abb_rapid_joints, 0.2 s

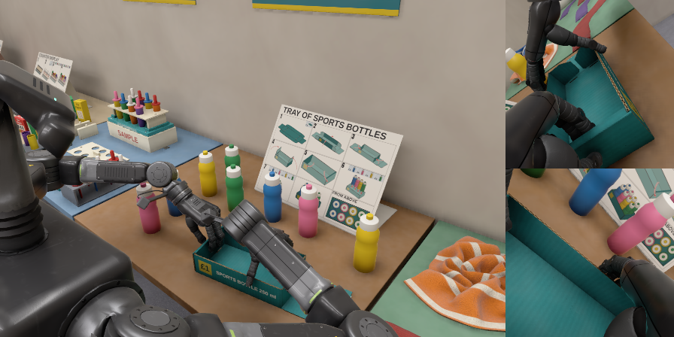R joints 65 33 -67 120 37 -91 63, 462 -70 49, -1 0 -100, 98 18 -1, 96, tips 16 -26 115, 21 121 114, 4 120 117, -12 118 115, -28 111 97. L joints 79 52 -85 106 107 -45 -41, 442 95 41, 3 -19 -98, -14 97 -19, 3, tips 15 -41 122, 23 -59 125, 6 -60 124, -10 -42 59, -21 -41 53. Torso joints 243. Base. Camera -103 -510 699, 68 56 -48, 61 -79 -4
T_ROB_R: MoveAbsJ [65.5,33.1,-67.1,119.6,37.2,-91.0,63.1], vmax, fine, tool0;
T_ROB_R: g_MoveTo 96.0;
T_ROB_R: Set_thumb [15.8,-26.2,115.0];
T_ROB_R: Set_index [20.8,121.5,114.3];
T_ROB_R: Set_middle [4.1,120.4,117.4];
T_ROB_R: Set_ring [-12.2,118.4,114.7];
T_ROB_R: Set_little [-27.9,111.3,97.3];
T_ROB_L: MoveAbsJ [79.1,51.8,-85.1,106.2,107.5,-45.0,-40.7], vmax, fine, tool0;
T_ROB_L: g_MoveTo 3.5;
T_ROB_L: Set_thumb [15.0,-40.9,121.7];
T_ROB_L: Set_index [23.1,-59.0,124.9];
T_ROB_L: Set_middle [5.8,-59.8,124.0];
T_ROB_L: Set_ring [-10.1,-41.8,58.7];
T_ROB_L: Set_little [-21.4,-40.8,53.1];
Set_torso [242.7];
Set_base [0.0,0.0,0.0];

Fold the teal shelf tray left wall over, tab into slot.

T_ROB_R: MoveAbsJ [65.5,33.0,-67.2,119.5,37.1,-91.0,63.1], vmax, fine, tool0;
T_ROB_R: Set_thumb [15.6,-25.8,115.3];
T_ROB_R: Set_index [21.2,119.7,115.2];
T_ROB_R: Set_middle [4.1,120.2,117.5];
T_ROB_R: Set_ring [-13.2,118.4,114.7];
T_ROB_R: Set_little [-27.8,111.2,97.3];
T_ROB_L: MoveAbsJ [77.6,52.4,-84.0,105.9,109.5,-44.2,-43.2], vmax, fine, tool0;
T_ROB_L: g_MoveTo 0.0;
T_ROB_L: Set_thumb [17.0,-61.9,112.7];
T_ROB_L: Set_index [20.5,-43.8,118.7];
T_ROB_L: Set_middle [5.8,-47.8,118.0];
T_ROB_L: Set_ring [-10.3,-42.2,59.1];
T_ROB_L: Set_little [-21.5,-40.9,53.7];
Set_base [-0.1,-0.1,0.0];
